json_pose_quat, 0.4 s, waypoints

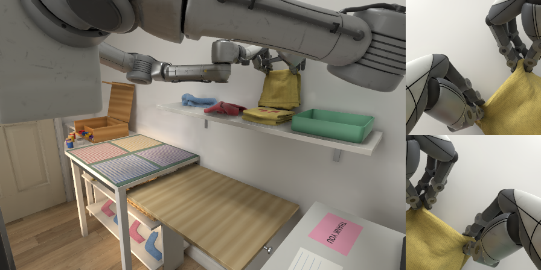R 826 -185 1295, 74 16 -65, 60 28 75, 0, tips 17 39 134, 27 54 136, 6 54 137, -11 51 131. L 821 -79 1292, 75 -11 -65, -61 24 -75, 0, tips 17 -39 134, 25 -53 135, 7 -53 136, -11 -51 131. Base. Camera -69 -563 1299, 70 66 -29, 69 -72 2
{"right": {"position": [0.826, -0.185, 1.295], "rotation": [0.285, 0.518, 0.746, 0.306], "gripper": 0.000, "thumb": [0.017, 0.039, 0.134], "index": [0.027, 0.054, 0.136], "middle": [0.006, 0.054, 0.137], "ring": [-0.011, 0.051, 0.131]}, "left": {"position": [0.821, -0.079, 1.292], "rotation": [0.296, -0.542, 0.729, -0.297], "gripper": 0.000, "thumb": [0.017, -0.039, 0.134], "index": [0.025, -0.053, 0.135], "middle": [0.007, -0.053, 0.136], "ring": [-0.011, -0.051, 0.131]}, "base": [0.000, 0.000, 0.000]}

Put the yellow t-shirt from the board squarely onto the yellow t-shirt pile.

{"right": {"position": [0.826, -0.186, 1.258], "rotation": [0.277, 0.522, 0.749, 0.301], "thumb": [0.021, 0.076, 0.114], "index": [0.018, 0.029, 0.123], "middle": [0.005, 0.039, 0.128]}, "left": {"position": [0.821, -0.079, 1.256], "rotation": [0.287, -0.545, 0.732, -0.291], "thumb": [0.021, -0.077, 0.114], "index": [0.018, -0.030, 0.123], "middle": [0.005, -0.040, 0.128], "ring": [-0.011, -0.051, 0.132]}}
